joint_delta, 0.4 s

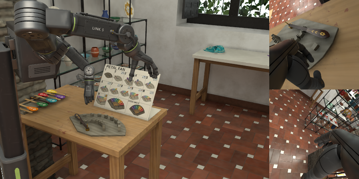R joints 45 132 -49 128 112 -40 5, 336 -451 1299, 0 0 -100, 100 0 0, 81, tips 13 -10 103, 18 89 104, 3 90 105, -11 90 102, -24 88 86. L joints 71 50 -116 92 100 -47 -88, 395 245 916, 13 24 -96, 49 83 27, 12, tips 14 -23 90, 14 -57 91, 5 -37 63, -8 -34 55, -18 -33 50. Torso joints 927. Base. Camera -235 -1300 1639, 50 79 -36, 85 -53 2

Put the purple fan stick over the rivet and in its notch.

R499500500501499501501500 L490639503438525626802499t500500500i500502500m500500500r500500501l500501500 B500500500
